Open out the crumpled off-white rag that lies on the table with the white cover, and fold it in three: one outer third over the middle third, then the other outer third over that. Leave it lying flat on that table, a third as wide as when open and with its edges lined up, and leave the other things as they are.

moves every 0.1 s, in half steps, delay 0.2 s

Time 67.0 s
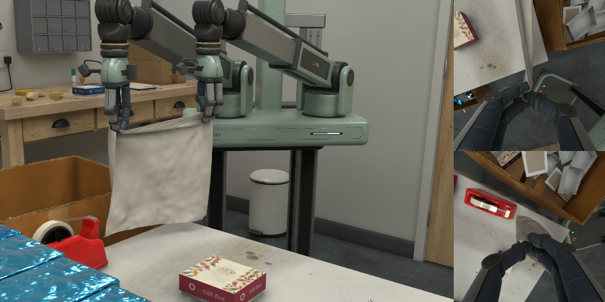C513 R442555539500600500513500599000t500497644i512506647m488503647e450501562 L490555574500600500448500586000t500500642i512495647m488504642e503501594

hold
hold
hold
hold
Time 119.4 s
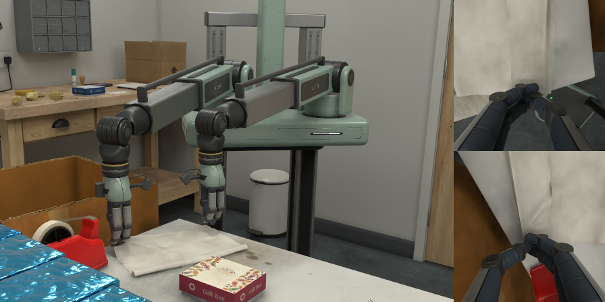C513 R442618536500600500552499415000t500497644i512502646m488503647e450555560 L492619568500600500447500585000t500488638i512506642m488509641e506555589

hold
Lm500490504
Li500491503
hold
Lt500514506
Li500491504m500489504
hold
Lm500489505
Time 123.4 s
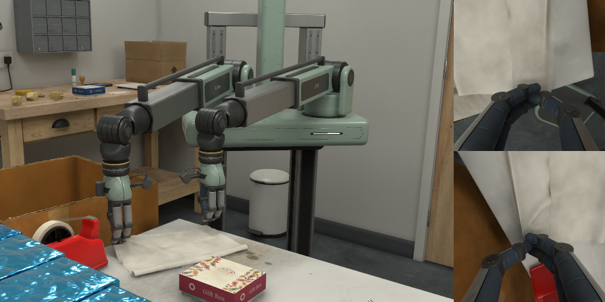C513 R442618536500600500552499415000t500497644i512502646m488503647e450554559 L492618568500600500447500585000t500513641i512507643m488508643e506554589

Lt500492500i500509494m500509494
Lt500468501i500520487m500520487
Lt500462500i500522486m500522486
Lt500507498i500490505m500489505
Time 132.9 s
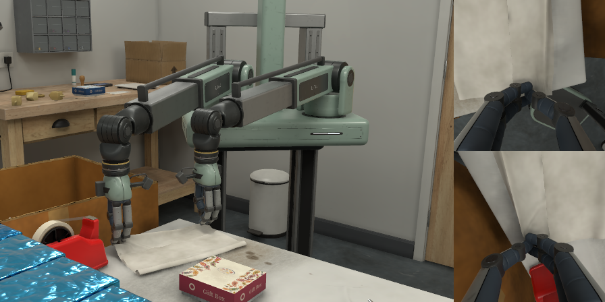C513 R442618536500600500552499415000t500497644i512502646m488503647e450554559 L489619570500600500443500582000t500501645i512497646m488498646e503555591

hold
Lt500504501i500499500m500498500
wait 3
Lt500501500
hold
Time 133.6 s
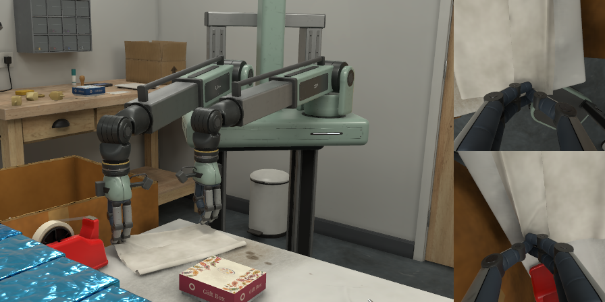C513 R442618536500600500552499415000t500497644i512502646m488503647e450554559 L489618570500600500443500582000t500503644i512496646m488497646e503554590

hold
Li500501500
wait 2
Lt500502500
Li500500499m500499500
hold
Lt500501500m500499500
R502496499 L501496502498500501500
R502492499 L501494502494500506500t500508501i500493501m500492501
R504486495501498502500 L498492505487498509500t500520502i500482502m500480502
R505478493 L498490508480498513500t500526501i500476501m500478501
R509472491 L496488509474498519500i500480500m500480500
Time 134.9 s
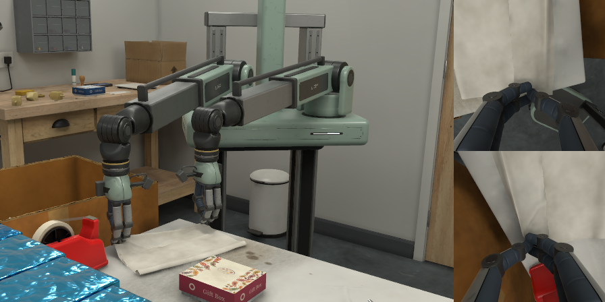C513 R442618535500600500552500415000t500497644i512502646m488503647e450554559 L489618570499600499443500582000t500507644i512494646m488494646e504554591

R508470489500498500500 L494486510470500521500
R509468488500496500500 L492486511467500523500i500495500m500494500
R511470487 L489488513467502523500t500501500
R513472486500496500500 L487488514465502524500
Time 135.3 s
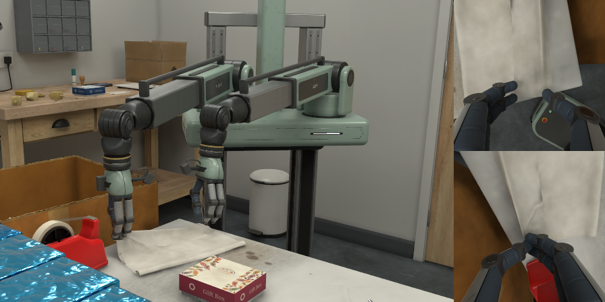C513 R443614534500600500553500415000t500497644i512502646m488503647e451551558 L488616571489598485442506581041t500530645i512472647m488472647e508554599

R515474485500496500500 L484490513464504522500t500499501
R515476482500496500500 L483492514464506522500i500501500m500501500
R515478482500496500500 L482494512466506521500
R515482482498496501500 L483496511467508523500t500499500
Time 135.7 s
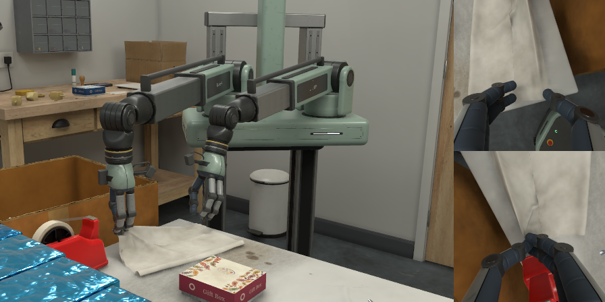C513 R445610532500600500555500417000t500497644i512502646m488504647e452548556 L485615572477592467442514580042t500530645i512471647m488471647e513555611

R515486485 L484498509467508523500
R513488486497498504500 L484500509469508522500
R511490487497498504500 L486502508474506519500
R510492490 L489502506479506516500
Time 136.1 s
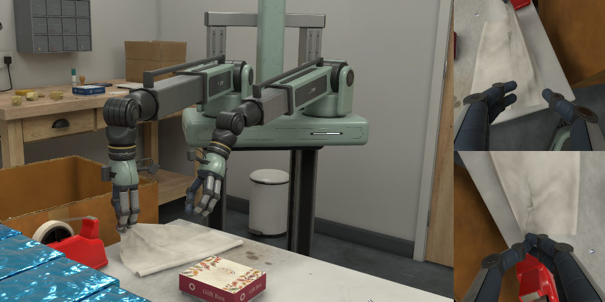C513 R447607529500600500557500418000t500497644i512502646m488504647e454545553 L482614574465581452443522579040t500529646i512472647m488472647e518560621

R508496493498498501500
hold
L501498502
hold
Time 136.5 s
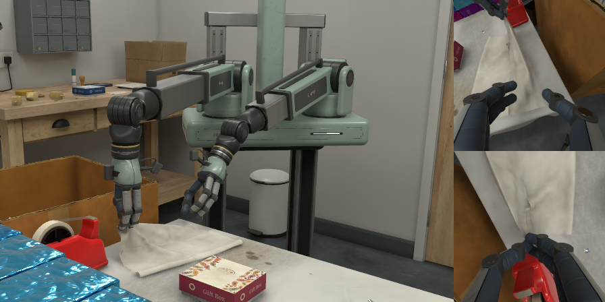C513 R448606527498600499558500418000t500497644i512502646m488504647e456545552 L480615574457572445443526578040t500529646i512472647m488472647e521564627

hold
L490500490498494496500
L477500478497486495500
L466502466495480491500
L460504460497476490500
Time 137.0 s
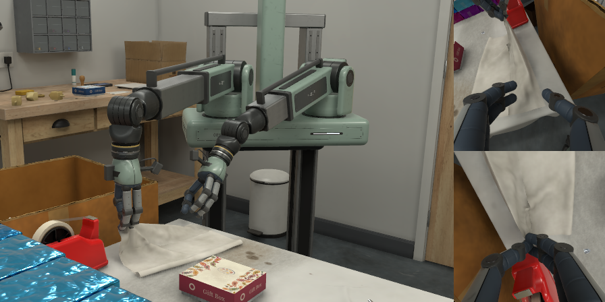C513 R448606527498600498558500418000t500497644i512502646m488504647e456545552 L480615574457572445443526578040t500529646i512472647m488472647e521565627

L458506457497476490500
L458510452495476491500
L461520450
L469528448498490496500
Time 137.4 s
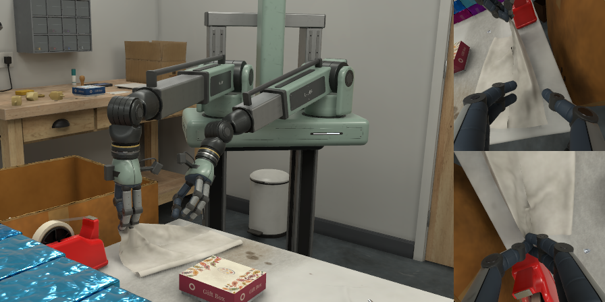C513 R448606527498600498558500418000t500497644i512502646m488504647e456545552 L474616568468572439436531570040t500529646i512472647m488472647e510566624

L486526453
L502518458
L516508462
L522502465
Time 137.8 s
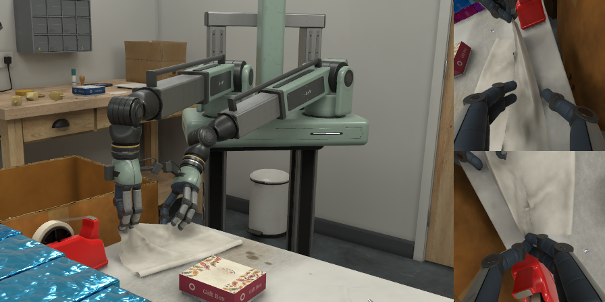C513 R448607527498600498558500418000t500497644i512502646m488504647e456545552 L469620560475572436432533565040t500529646i512472647m488472647e501569617

L525500466
L526500468
L521500475
hold
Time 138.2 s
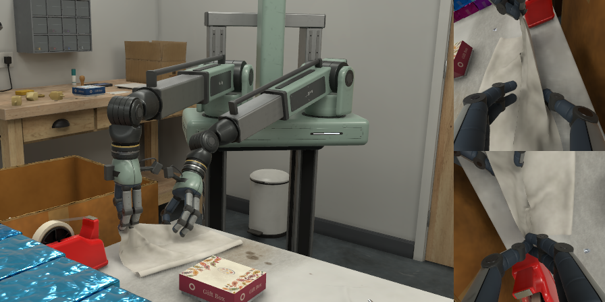C513 R448606527498600498558500418000t500497644i512502646m488504647e456545552 L471621554474572436432533565040t500529646i512472647m488472647e502570612

Lt500501500
hold
hold
L507500508500496500500t500496500i500506500m500506500
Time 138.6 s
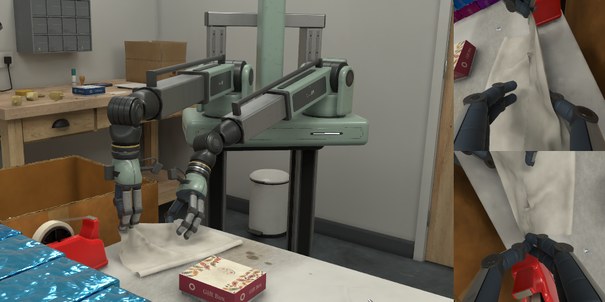C513 R448606527498600498558500418000t500497644i512502646m488504647e456545552 L473621551474572436432533565040t500529645i512472647m488472647e504570609

L511500517500492500500
L514498526500488500500t500495500i500506500m500506500
L516498530499486498500t500496501i500505500m500505500
L516496530500484500500t500496501
L518498529500484500500t500498499i500503499m500503499
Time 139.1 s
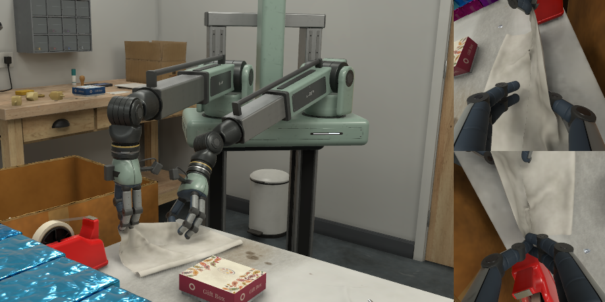C513 R448607527498600498558500418000t500497644i512502646m488504647e456545552 L475621553476573435429533563031t500525645i512477647m488477647e505570611

L520498528500484500500t500494498i500506499m500506499
L521498530500484500500t500498500i500501500m500501500
L519498531500484500500
L518498529500486500500t500501501
